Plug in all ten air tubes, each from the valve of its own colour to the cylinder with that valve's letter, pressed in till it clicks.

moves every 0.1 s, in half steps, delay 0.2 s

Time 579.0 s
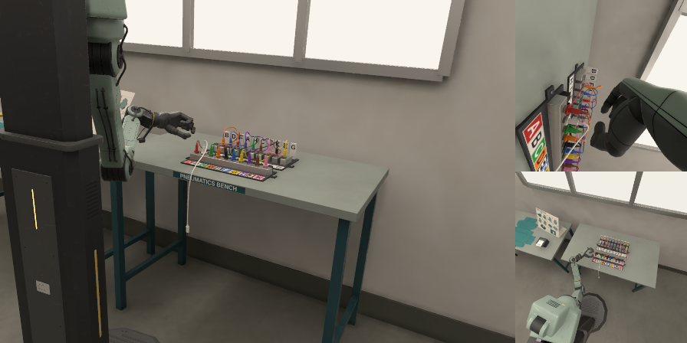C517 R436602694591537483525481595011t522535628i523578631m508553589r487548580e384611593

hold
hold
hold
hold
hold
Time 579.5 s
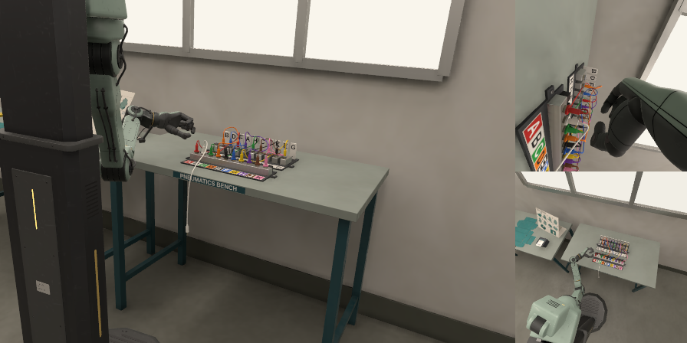C517 R436602694591537483525481595011t522535628i523578631m508553589r487548580e384611593

hold
hold
hold
hold
hold
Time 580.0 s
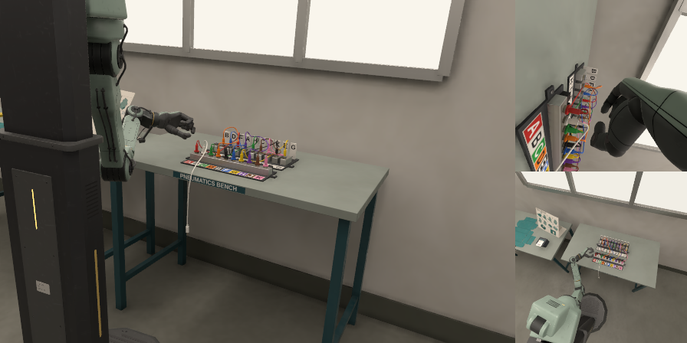C517 R436602694591537483525481595011t522535628i523578631m508553589r487548580e384611593

R494502480500502500500t500498501i500502500
R486506459499504498500
R480508441499506498500t500498500i500502500
R474510430499508498500
R468516418499508498500
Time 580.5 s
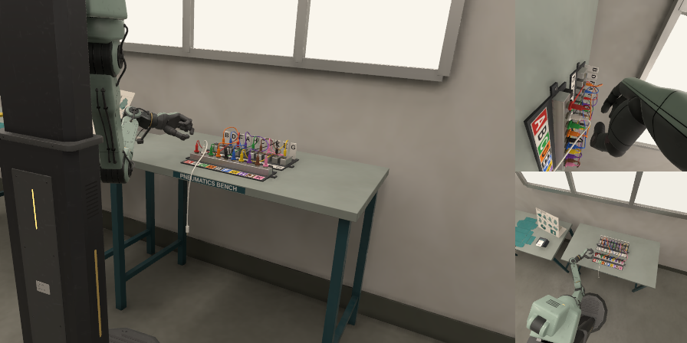C517 R434603688591536481527481595013t522533629i523579631m508553590r487548580e384614587

R465522405499508498500
R463530392498510497500
R461538386496510498500
R464554389497510499500
R471572397496510501500
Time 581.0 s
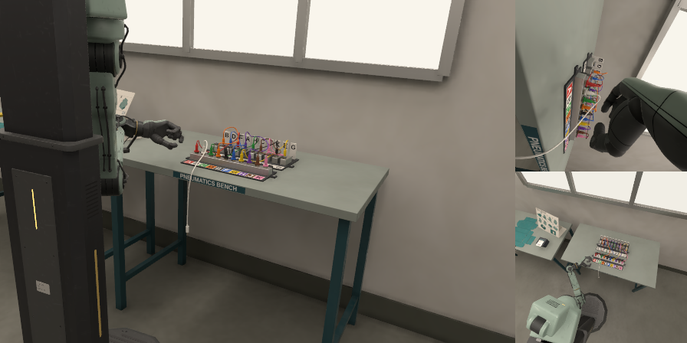C517 R424609661591535475532481593014t522533628i523580631m508553590r487548580e385618565

R479594413494510499500
R487610431494508502500
R497622453494508502500
R505630475495508503500
R512632492493508504500
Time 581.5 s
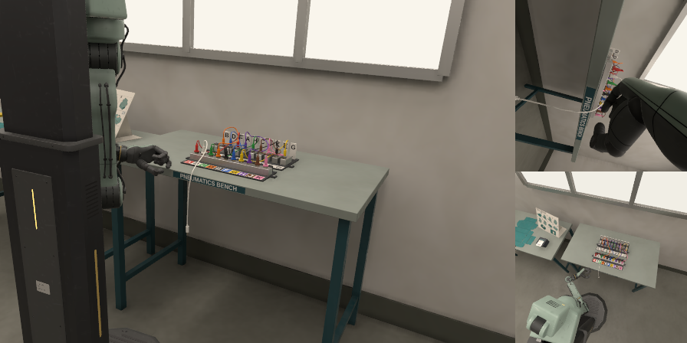C517 R418633637589533468538485591014t522533628i523580631m508553590r487548580e391618547

R518628505495508506500
R521616517497508507500
R525600526497508507500
R530578537496510508500
R531556546498510508500
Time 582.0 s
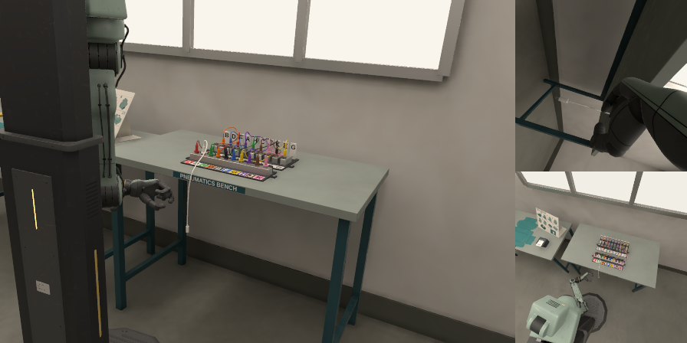C517 R423668637585534459546490588014t522533628i523580631m508553590r487548580e387619558

R529536543500508507500
R521522531499506506500
R513512520
R508506512501500502500
R503502505501500502500
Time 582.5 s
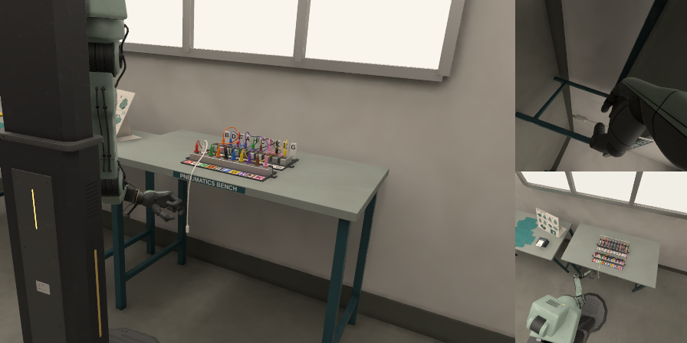C517 R430680647579536451554495584014t522533628i523580631m508553590r487548580e384617574

hold
hold
hold
hold
hold
Re501510494
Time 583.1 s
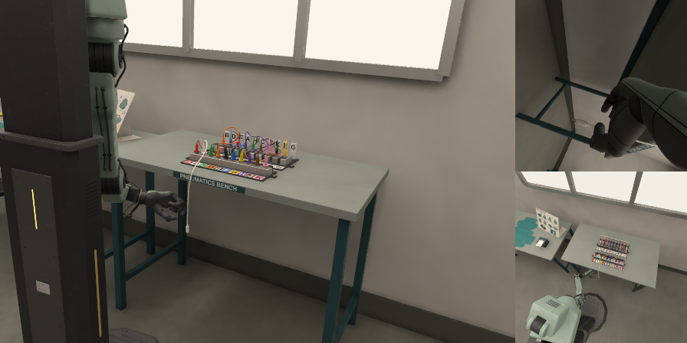C517 R431681648579537451554495584014t522533628i523580631m508553590r487548580e384617574

Re502518492
Re502522489
R500498500e502526489
Re502530489
Re501532487
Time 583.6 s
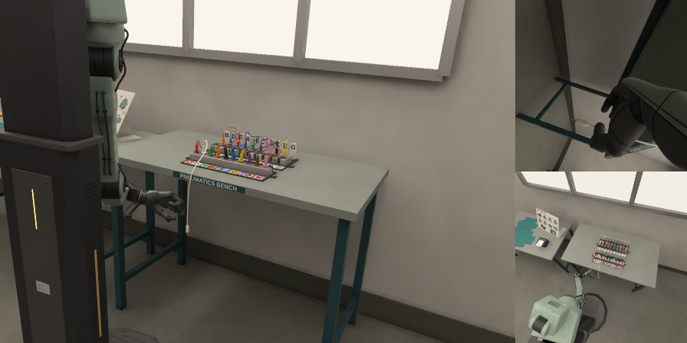C517 R430681648579537451554495584014t522533628i523580631m508553590r487548580e384621572

Re503534486
Re503538486
Re502540489
Re502540489
R500498500e502540492
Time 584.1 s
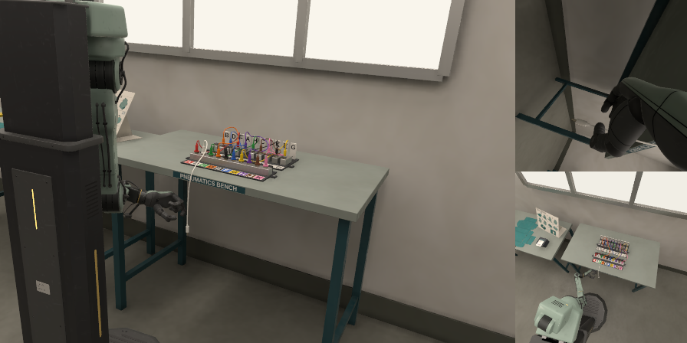C517 R430681648579538452554495584014t522533628i523580631m508553590r487548580e385632568

Re502540492
Re501540494
Re501540494
Re499540496
R500500500e501540497
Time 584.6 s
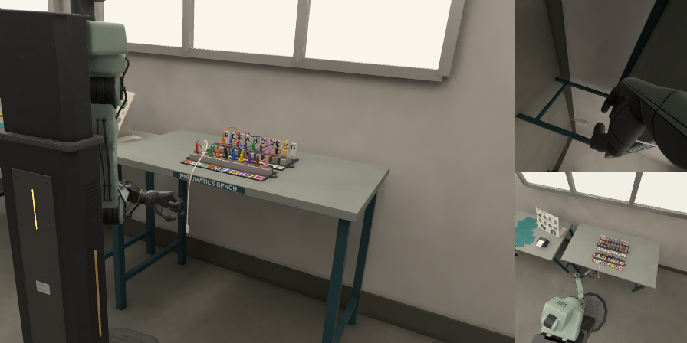C517 R430680648579538452554495584014t522533628i523580631m508553590r487548580e386643566

Re501540497
Re501540497
Re500540500
Re500540500
Re499538503
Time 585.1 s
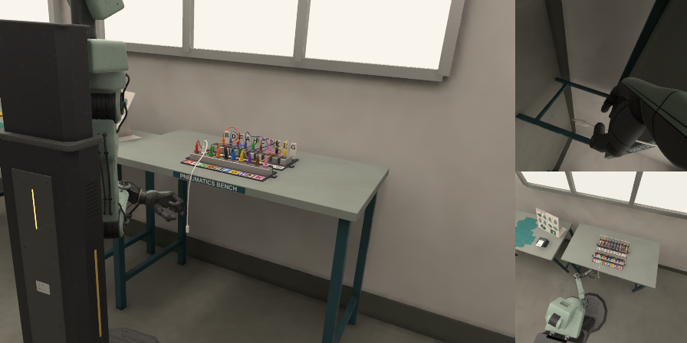C517 R430680648579538452554495584014t522533628i523580631m508553590r487548580e386654565

R500502500e499530503
Re499522503
Re499516503
hold
Re500508500
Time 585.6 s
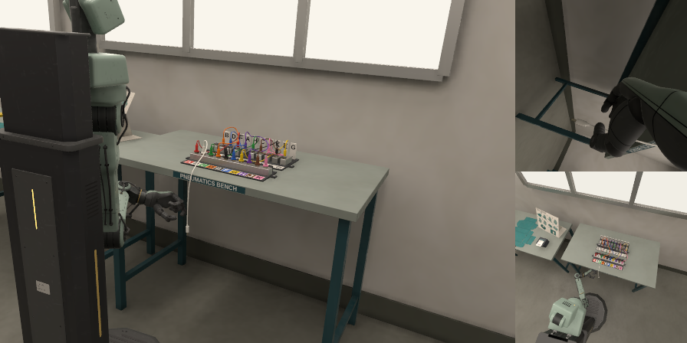C517 R430681648579537451554495584014t522533628i523580631m508553590r487548580e386662565

hold
hold
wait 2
R499502498
R498500494 B502500500
R498500489 B505500500
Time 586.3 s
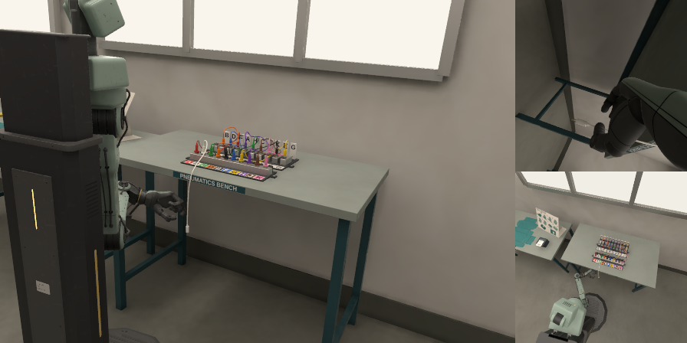C517 R430681648579537451554495584014t522533628i523580631m508553590r487548580e386663565

R495502486 B508500500
R493502483 B510500500
R491500480 B512500500
R490500475 B513500500
R492500474 B514500500
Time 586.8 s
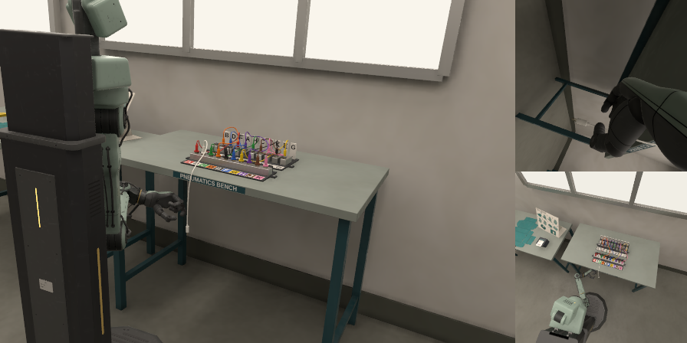C517 R430681648579537452554495584014t522533628i523580631m508553590r487548580e388663565

R490500475 B514500500
R490500475 B514500500
R491500477 B513500500
R493500478 B511500500
R495502482 B509500500
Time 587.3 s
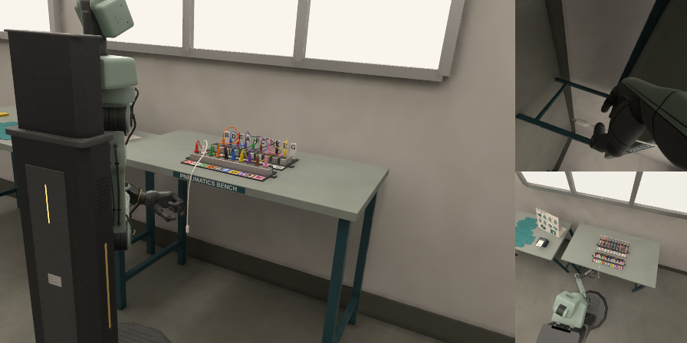C517 R430681648579537452554495584014t522533628i523580631m508553590r487548580e392663566

R495500486 B507500500
R497500492 B505500500
R498500497
hold
hold
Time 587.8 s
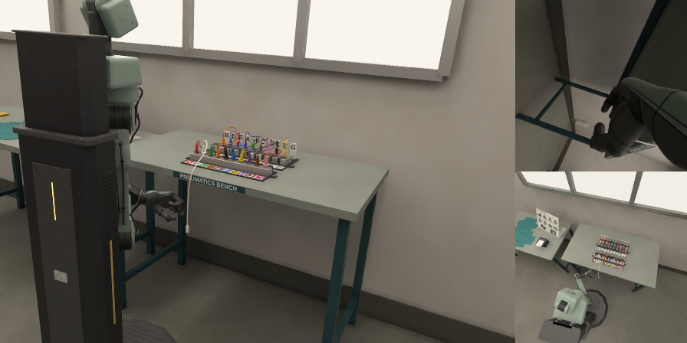C517 R431681648579537452554495584014t522533628i523580631m508553590r487548580e394663567

hold
hold
R491512504500494486500
R482524505501488473500
R479530505502486467500
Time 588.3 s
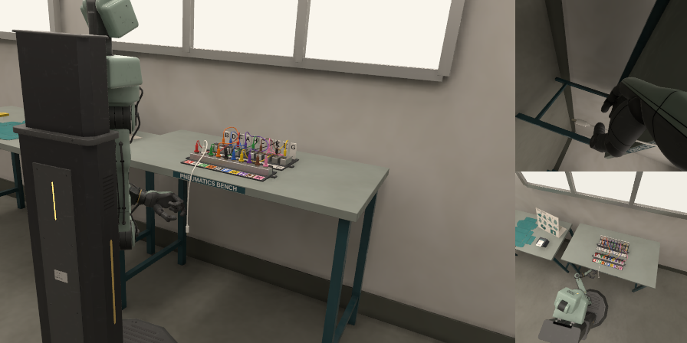C517 R430681648580536452554494584014t522533628i523580631m508553590r487548580e394663567

R482530505502486467500
R483530507501486470500
R481530508501486470500
R482530505500486468500
R482530505500486468500
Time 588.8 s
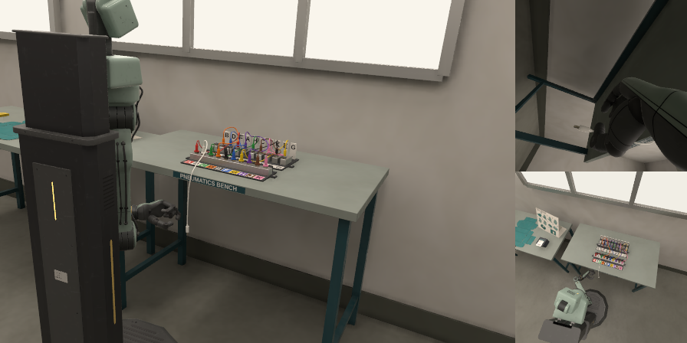C517 R425689651593507465535477591014t522533628i523580631m508553590r487548580e394663567

R485530506501486470500
R485530506501486470500
R486530505501488470500
R487528506503490472500
R489524505500490476500
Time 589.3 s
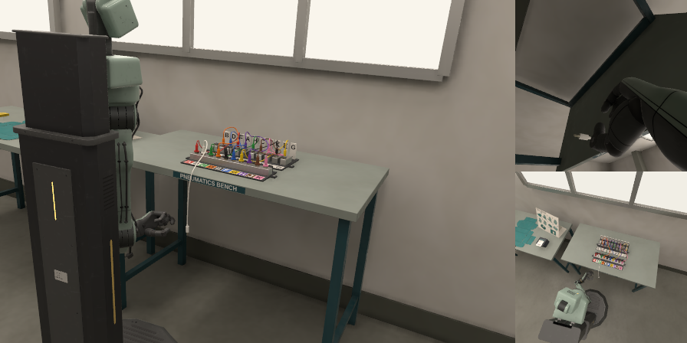C517 R420695652595480477516469594014t522533628i523580631m508553590r487548580e391663574

R489522505500490478500
R491520504501492480500t500501500i500499500
R501512502501496487500
R515506497499498496500
R523502494
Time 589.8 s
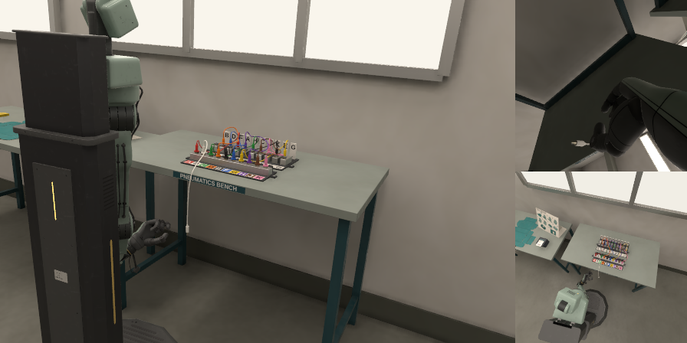C517 R417700654590459485499466594014t522533628i523579631m508553590r487548580e386662586

R523502494
R523502494
R522502497
R515502497
hold
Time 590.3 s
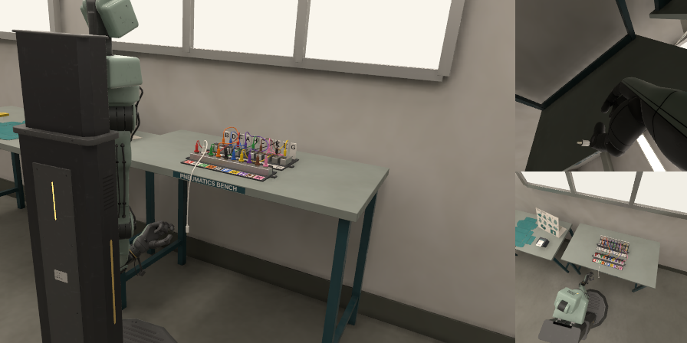C517 R423701653590458486499466594013t522534628i523579631m508553590r487548580e388662583

hold
R500500500
Rt500503499i500496498m500500499r500500499
Rt500500501i500499500m499500500r500500501
Rt500503500i500496500
Rt500503501i500496501m500500501r500500501
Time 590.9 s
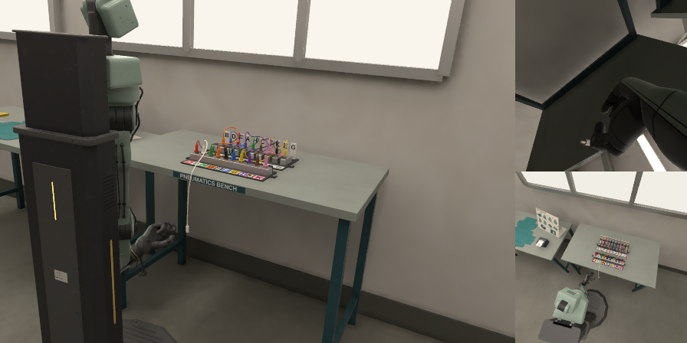C517 R424701653590459486499466594011t522535629i523577630m508553589r487548580e388663582

Rt500504500
Rt500503500i501495500
Rt500502500i501495500
Rt500502500i501495500
Rt500502500i500495500
Rt500503500i500495500
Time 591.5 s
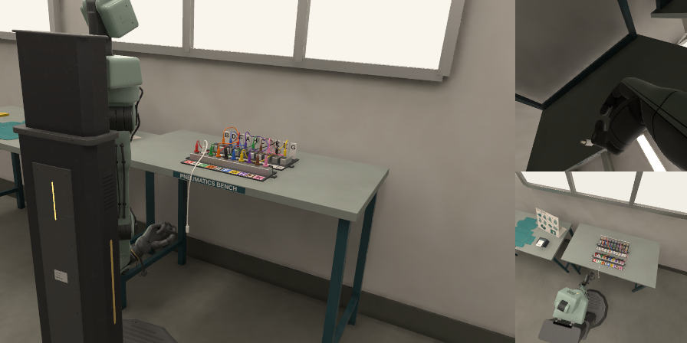C517 R424701653590459486499466594003t522539629i525570631m508552590r487548580e388663582

Rt500504500i500495500
Rt500505500i501496500
Rt500505500
Rt500505500
Rt500505500
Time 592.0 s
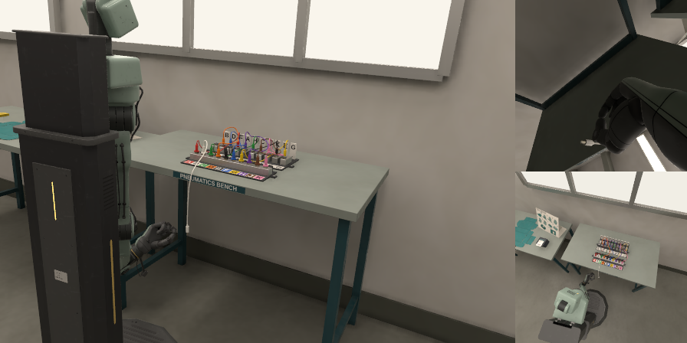C517 R424701653590459486499466594000t522545629i525563631m508553590r487548580e388663582

Rt500502498i500496498m500500499r500500499
Rt500502498i500497498m500499496r500500496
hold
Rm500500496r500500496
Rm500500497r500501497
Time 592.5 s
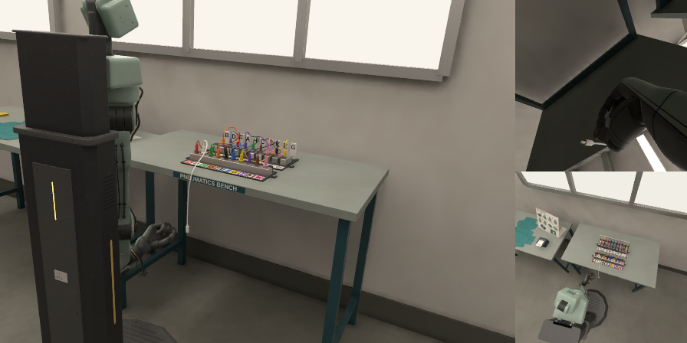C517 R424701653590459486499466594000t522547629i525562631m508552587r487548577e388663582

Rt500501499i500499499
Rt500496500i499505500m500500501r500500501
R498500501t500499500i499503500m500500503r500499504
R488498503t500496500i499507500m500500505r500499505
R479498505t500494500i499508500m500500503
R476498504t500490500i498511500m500501502
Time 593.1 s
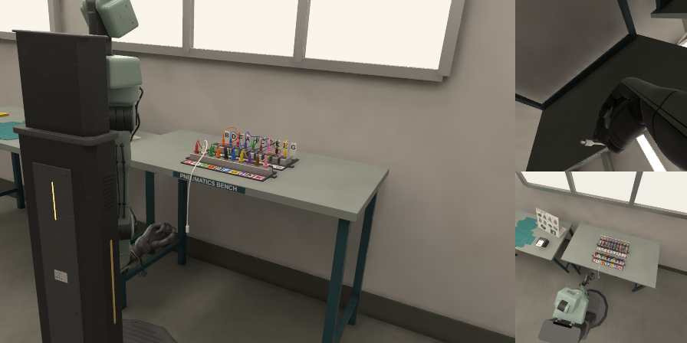C517 R423701653590459486499466594000t522545628i525567630m508552587r487548578e388662583

R479496505t501490500i499510500
R479496505t500493500
R482496502501502504500
R492492498498502511500
R499488496497502517500
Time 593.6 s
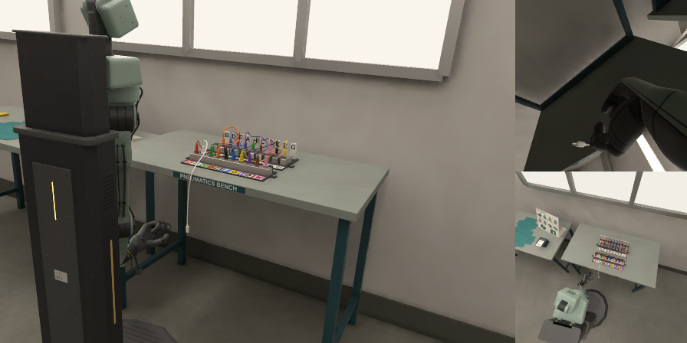C517 R417700654591461485501466594014t522533628i523580630m508553589r487548579e386662584

R504484495496500519500
R505482494496500522500
R504480492494500523500
R504478492494500526500
R506478491493502529500
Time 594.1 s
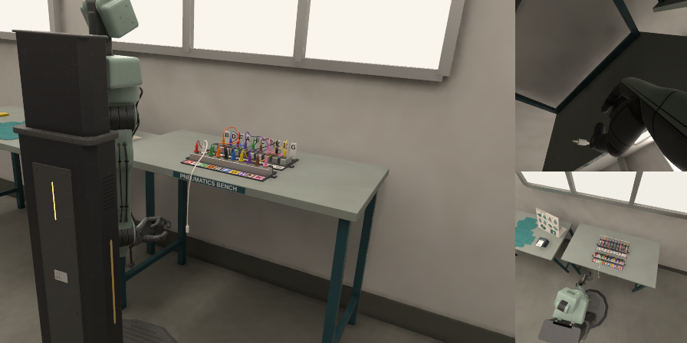C517 R418696652597481486508472596014t522533628i523580630m508553589r487548579e393663569

R506476491494502531500
R507476493494502531500
R507476493494502531500
R509476492494502531500
R509476492494500531500
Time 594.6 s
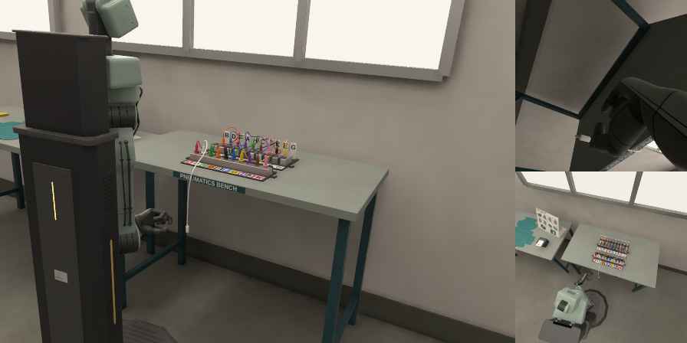C517 R421691650598510484518482597014t522533628i523580630m508553589r487548579e400663558

R509476492493500529500
R507476493494502526500
R505480494495502525500
R504486495496500519500
R505490497498500511500
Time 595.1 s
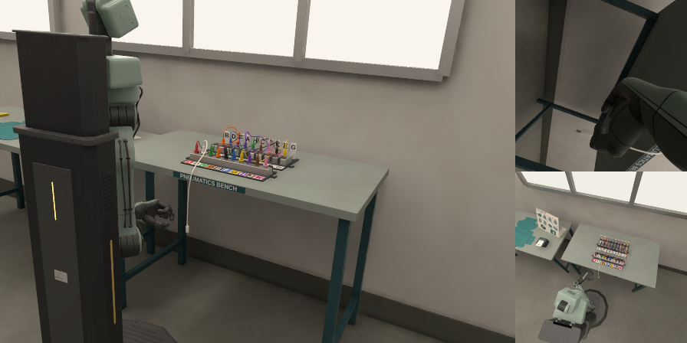C517 R422686648593533482521493597014t522533628i523580630m508553589r487548579e402661551

hold
hold
hold
hold
R501500502
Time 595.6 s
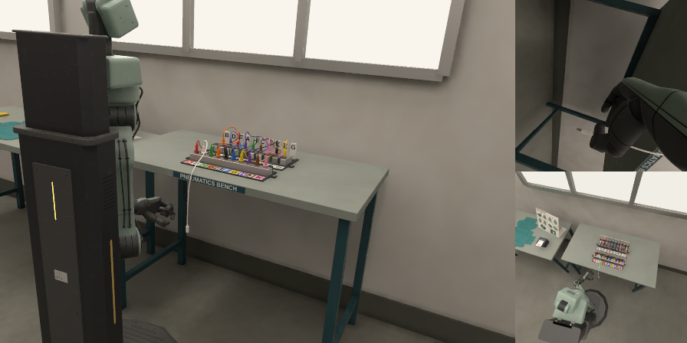C517 R423685648591537482522495597014t522533628i523580630m508553589r487548579e402661550

R501500504 B498500500
R503500508 B496500500
R504500509 B494500500
R505498514 B492500500
R505498518 B491500500
R508500519 B490500500
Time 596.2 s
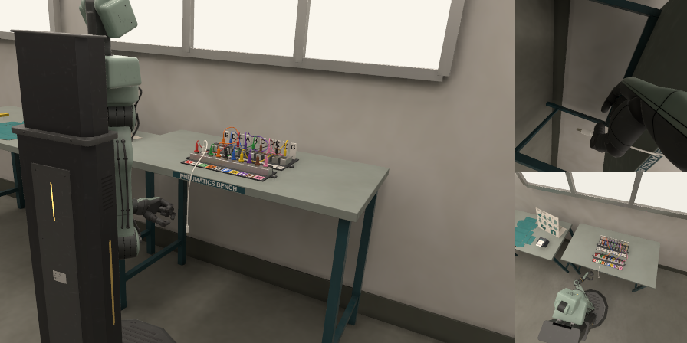C517 R423685648591537482522495597014t522533628i523580630m508553589r487548579e400662549

R509502520 B488500500
R509500523 B487500500
R508498526 B486500500
R509500528 B485500500
R510500529 B485500500
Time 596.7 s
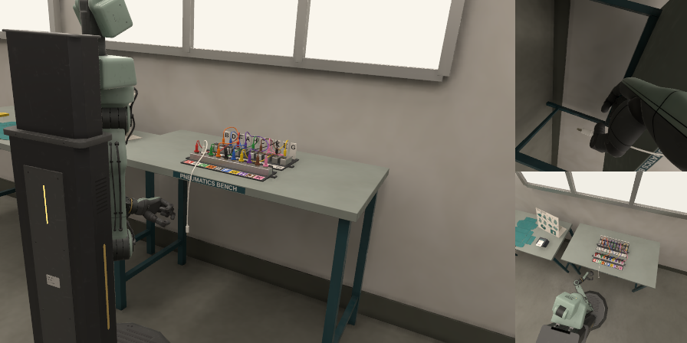C517 R423685648591537481522495597014t522533628i523580630m508553589r487548579e395662547

R510500529 B485500500
R510500529 B484500500
R510500529 B484500500
R511498527 B485500500
R511498527 B485500500
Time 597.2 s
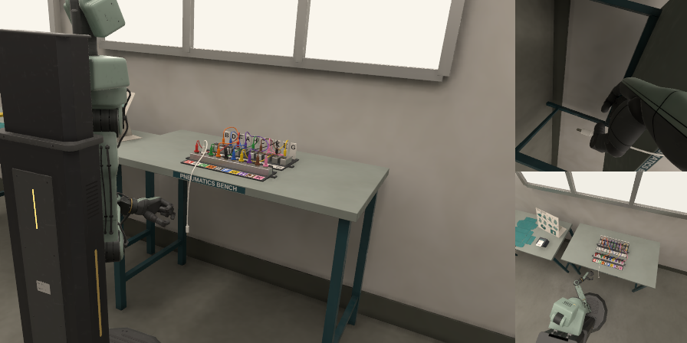C517 R423685648591537481522495597014t522533628i523580630m508553589r487548579e389663546

R511500527 B486500500
R509500523 B487500500
R507500522 B488500500
R506500520 B489500500
R505500518 B490500500
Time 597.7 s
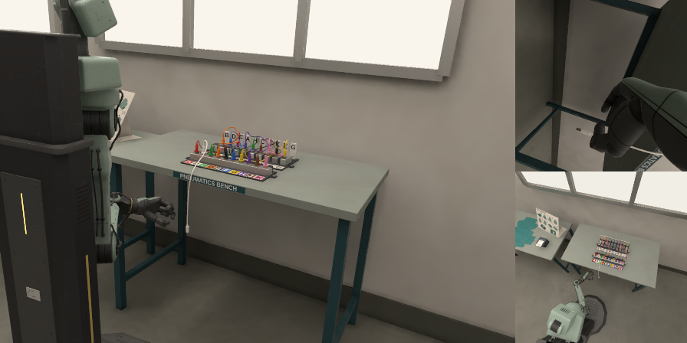C517 R423685647591537482522495597014t522533628i523580630m508553589r487548579e384663544

R506500515 B492500501
R505500511 B494500501
R503500508 B496500500
R501500504 B497500500
hold
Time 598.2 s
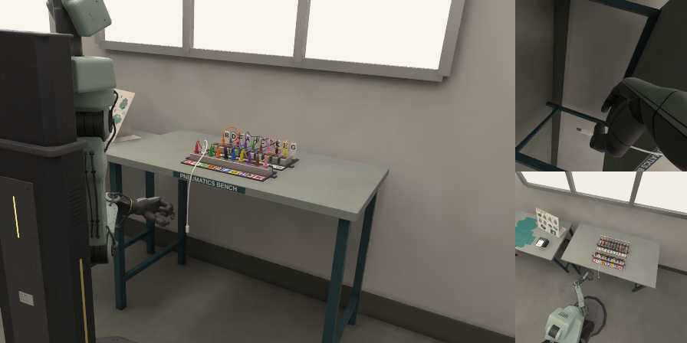C517 R422685647591537482522495597014t522533628i523580630m508553589r487548579e382663544

R501500502
hold
hold
hold
R514504495500504500500
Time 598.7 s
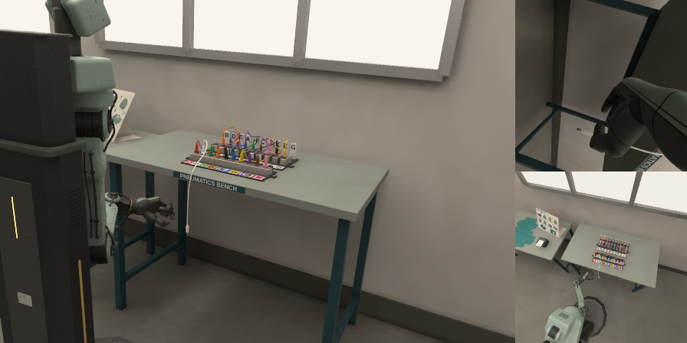C517 R422685648591537482522495597014t522533628i523580630m508553589r487548579e382663544

R530508491498510501500
R536510492496512501500
R533510492497512499500
R535508491498512501500
R535508491498512501500
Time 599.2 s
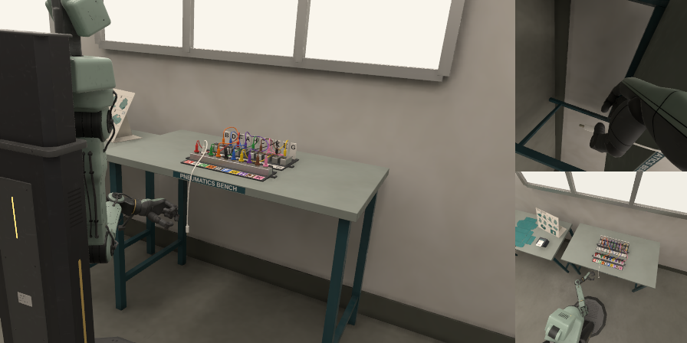C517 R430687645589537474530496595014t522533628i523580630m508553589r487548579e382663546

R533508492497510499500
R533508492497510499500
R528506491t501501500i500499500
R522504490
R520502491500500500500t500501500
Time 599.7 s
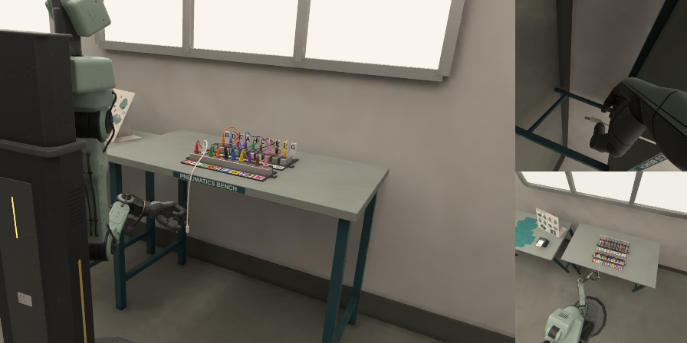C517 R438689643586537465539498592014t522533628i523580630m508553589r487548579e382663548

R522502493
R522502493
R520502491
hold
R503500498
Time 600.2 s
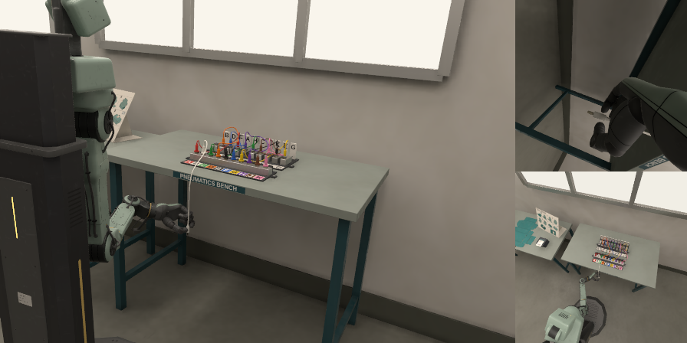C517 R444690640586537464539499592013t522534628i523579630m508553589r487548579e383663546

hold
hold
Rt500504499i500496499m500500499r500500499
Rt500501500i500499500m500500501r500500501
Rt500503500i500496500m500500501
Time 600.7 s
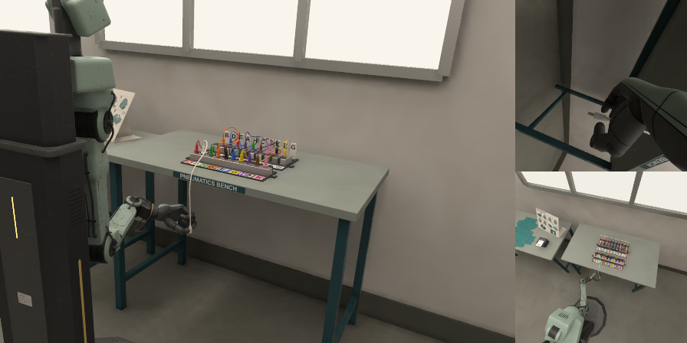C517 R445690640586537465539498592013t522534628i523579630m508553589r487548579e383663546

Rt500503501i500496501r500500501
hold
Rt500503500i501495500
Ri501495500
Rt500502500i501495500
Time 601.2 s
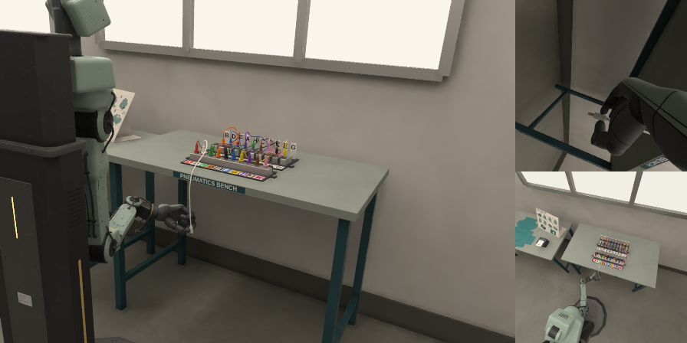C517 R445690640586537465539498592005t522539629i524572631m508553590r487548580e383663546

Rt500503500i500495500
Rt500502499i500497498r500500499
Rt501510495i502490494m500500497r500500497
Rt502516491i503484490m500499496r500500496
Rt502518491i503483490r500500496
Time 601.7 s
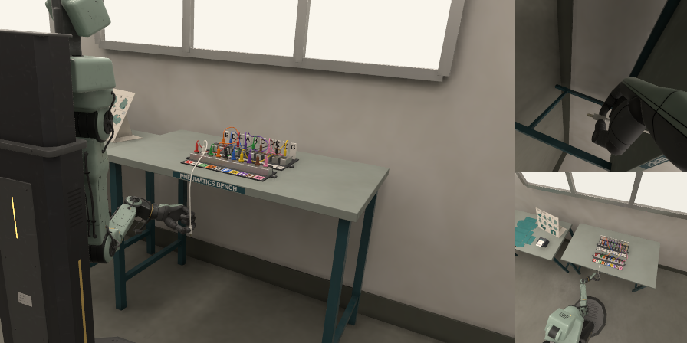C517 R445690640586537465539498592000t522541628i525568630m508553589r487548579e383663546

Rm500500496r500500496
Rm500500496r500500497
Rm500500496r500500497
Ri501484491m500500496r500501497
hold
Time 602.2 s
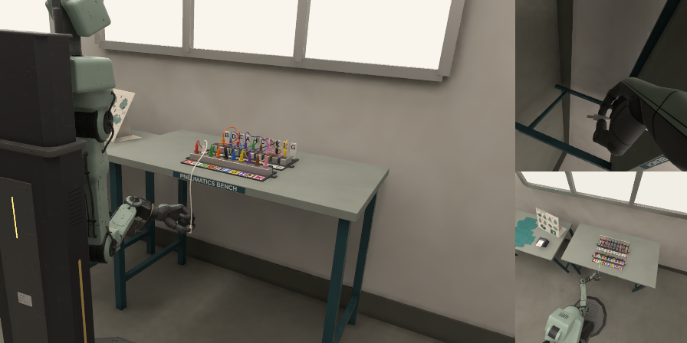C517 R445690640586537465539498592000t521542628i527566630m508552583r487548573e383663546

Rm500500496r500501497
hold
R494494492m500501497r500501498
R485482478500502500500
R476470465502502499500m500502498r500502498
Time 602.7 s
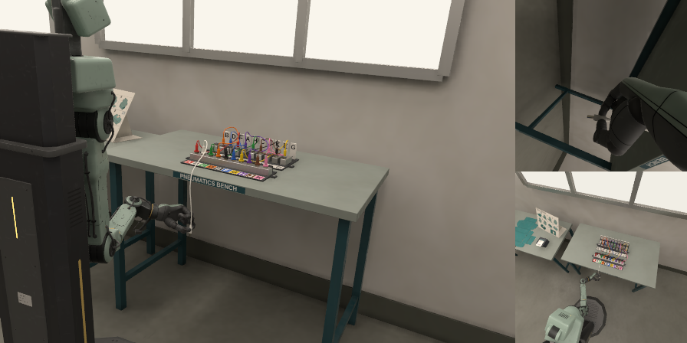C517 R445690640586537465539498592000t520542628i526566630m508552578r487550569e383663545

R469458458503504498500
R469440458502506496500
R471422464502506496500
R472404473502506496500
R474386484504506495500
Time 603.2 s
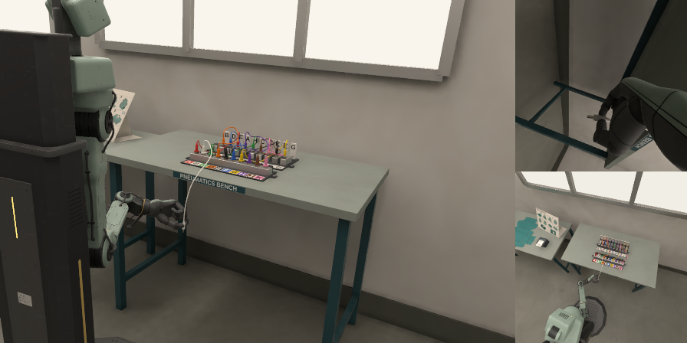C517 R438678630586536463541496591000t520542628i526566630m508555575r487552567e383663537

R479374495505508494500
R485370503505508494500
R488368511505506494500
R490366514505504494500
R492368517505504494500
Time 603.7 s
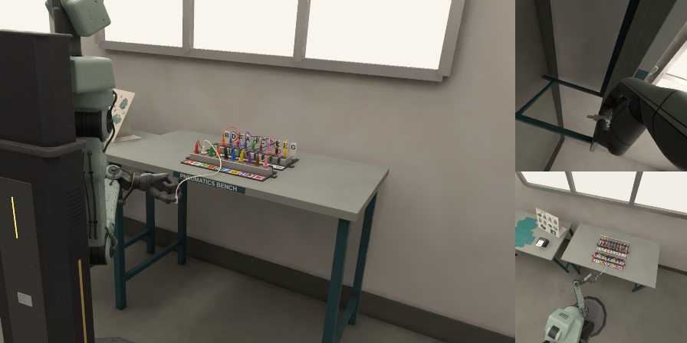C517 R432645627585535461545489589000t520542628i526566630m508555575r487552567e381663548

R494370523507504496500
R496372529507502496500
R498376533505502494500
R500380536505502494500
R502382542504500495500
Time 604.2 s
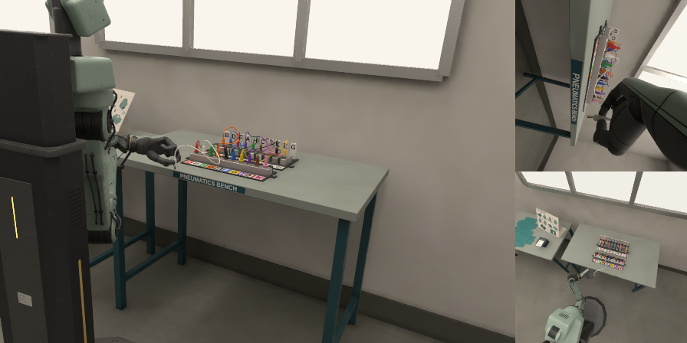C517 R430608633586534461547482587000t520542628i526566630m508555575r487552567e376656579

R507384549504498495500
R510388554505498497500
R510388558505498497500
R512390564504498495500
R517394571504496495500
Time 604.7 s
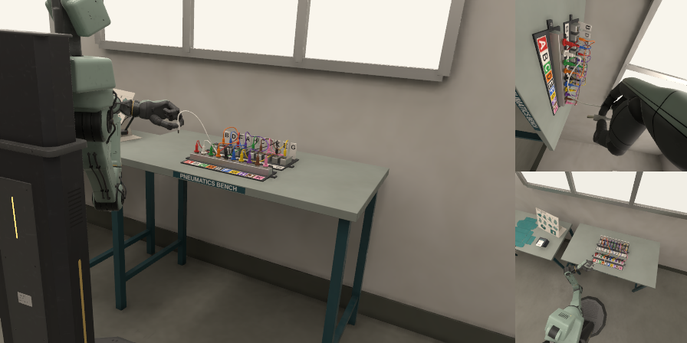C517 R431576647587533462546477586000t520542628i526566630m508555575r487552567e373636611

R521398577505496497500
R526404584505494497500
R534416593
R540434601502494496500
R550460609503492498500
